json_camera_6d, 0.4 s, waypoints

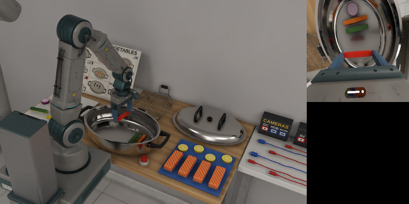R -143 60 1594, -5 83 55, -59 42 -69, 87. Base. Camera 1067, 4 -83 -56
{"arm": {"position": [-0.143, 0.060, 1.594], "rotation": [0.806, 0.362, -0.468, -0.589, 0.423, -0.688], "gripper": 0.087}, "base": [0.000, 0.000, 0.000]}

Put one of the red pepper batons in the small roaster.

{"arm": {"position": [-0.117, 0.083, 1.574], "rotation": [0.886, 0.289, -0.363, -0.462, 0.474, -0.749], "gripper": 0.084}, "base": [0.000, 0.000, 0.000]}
